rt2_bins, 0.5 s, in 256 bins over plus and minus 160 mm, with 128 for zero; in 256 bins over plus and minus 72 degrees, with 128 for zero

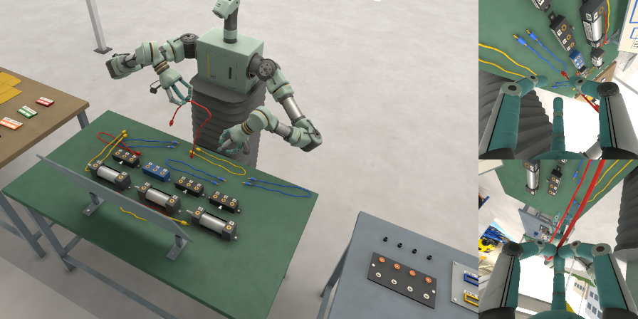R 418 18 415, 5 70 -71, -100 7 0, 2, tips 0 -11 133, 7 5 132, -6 5 131. L 401 186 230, 22 -58 -79, 95 -6 31, 40, tips 0 28 147, 24 -14 147, -24 -14 147. Base. Camera 1331 688 1234, -64 -29 -71, -46 88 6

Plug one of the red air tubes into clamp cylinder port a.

0 128 127 128 128 128 128 255 128 128 128 128 128 128 128 128 128 128 128 128 128 128 128 183 128 128 128 128 128 128 128 128 128 128 128 128
